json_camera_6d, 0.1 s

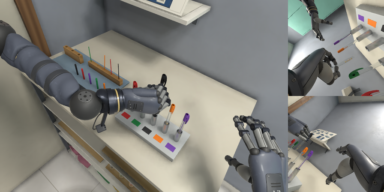R 226 112 433, -10 -37 92, 4 -93 -37, 96, tips 15 -12 123, 21 106 124, 4 106 125, -13 107 122, -28 104 102. L 53 -18 514, 55 -50 67, -83 -45 34, 0, tips 18 -36 106, 19 -54 108, 6 -45 64, -10 -42 58, -22 -41 52. Base. Camera 553, 8 -68 -72
{"right": {"position": [0.226, 0.112, 0.433], "rotation": [-0.994, -0.005, -0.107, 0.044, -0.930, -0.365], "gripper": 0.096, "thumb": [0.015, -0.012, 0.123], "index": [0.021, 0.106, 0.124], "middle": [0.004, 0.106, 0.125], "ring": [-0.013, 0.107, 0.122], "little": [-0.028, 0.104, 0.102]}, "left": {"position": [0.053, -0.018, 0.514], "rotation": [-0.134, 0.743, 0.656, -0.826, -0.449, 0.340], "gripper": 0.000, "thumb": [0.018, -0.036, 0.106], "index": [0.019, -0.054, 0.108], "middle": [0.006, -0.045, 0.064], "ring": [-0.010, -0.042, 0.058], "little": [-0.022, -0.041, 0.052]}, "base": [0.000, 0.000, 0.000]}

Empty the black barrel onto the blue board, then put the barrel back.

{"right": {"position": [0.226, 0.112, 0.433], "rotation": [-0.994, -0.005, -0.107, 0.044, -0.930, -0.365], "gripper": 0.096, "thumb": [0.015, -0.012, 0.123], "index": [0.021, 0.106, 0.124], "middle": [0.004, 0.106, 0.125], "ring": [-0.013, 0.107, 0.122], "little": [-0.028, 0.104, 0.102]}, "left": {"position": [0.050, -0.055, 0.488], "rotation": [-0.133, 0.747, 0.652, -0.836, -0.438, 0.331], "gripper": 0.000, "thumb": [0.018, -0.039, 0.105], "index": [0.019, -0.049, 0.106], "middle": [0.006, -0.045, 0.064], "ring": [-0.010, -0.041, 0.058], "little": [-0.021, -0.041, 0.053]}, "base": [0.000, 0.000, 0.000]}
